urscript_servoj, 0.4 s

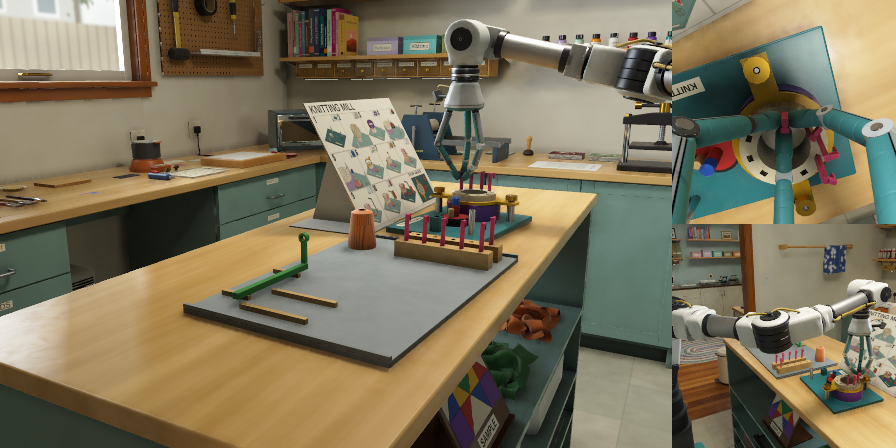R joints 99 71 -79 65 -98 102 -36, 560 -580 104, 1 -4 -100, -88 -48 1, 4, tips 0 -8 199, 8 4 199, -7 4 199. Torso joints 280. Camera 278 780 311, 39 -89 -23, -92 -40 -1
servoj([1.7304, 1.2332, -1.3813, 1.1282, -1.7098, 1.7887, -0.6232])
rq_move(250)
set_thumb([0.000, -0.008, 0.199])
set_index([0.008, 0.004, 0.199])
set_middle([-0.007, 0.004, 0.199])
set_torso([0.280])

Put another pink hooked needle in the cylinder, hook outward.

rq_move(246)
set_thumb([0.000, -0.010, 0.199])
set_index([0.009, 0.005, 0.199])
set_middle([-0.008, 0.005, 0.200])
